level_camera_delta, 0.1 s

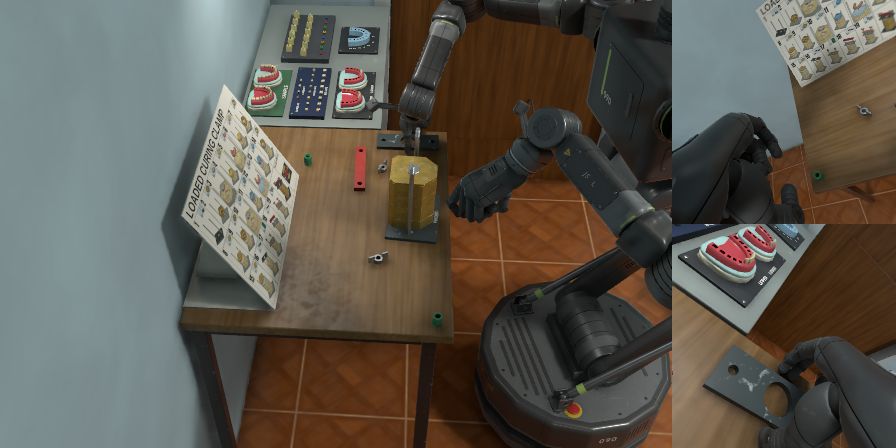R 151 1203 1526, 1 100 3, 9 -3 100, 63, tips 15 8 124, 24 86 125, 6 86 125, -10 40 66, -21 39 60. L 231 965 994, 0 100 0, 99 0 15, 18, tips 17 -24 107, 17 -70 107, 6 -44 74, -10 -40 66, -21 -39 59. Base. Camera 1219, -2 70 71, 100 3 0

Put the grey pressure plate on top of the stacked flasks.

R500502500500500500478t500512500i500488500m500488500l500500500 L500500500500500500501t500500500i500500500m500500500l500500500 B500500500
